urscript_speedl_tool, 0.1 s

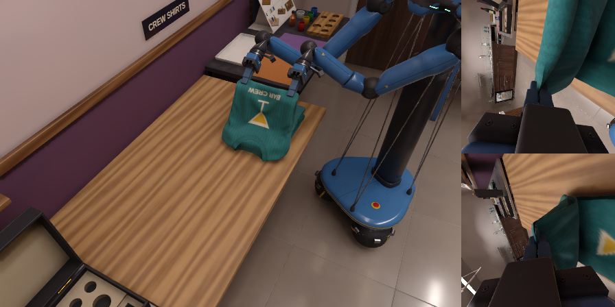R 35 879 1342, -39 54 -75, 25 84 48, 7. L 227 881 1240, -39 54 -74, 25 84 48, 8. Base. Camera 1144, -2 70 71, 100 3 0

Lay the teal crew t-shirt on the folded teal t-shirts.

speedl(in_tool([0.002, 0.038, -0.006, -0.04, 0.03, -0.04]), a=5) # right
rq_move(242) # right
speedl(in_tool([0.001, 0.039, -0.011, -0.08, -0.04, 0.06]), a=5) # left
rq_move(241) # left
set_base([0.000, 0.000, 0.00])
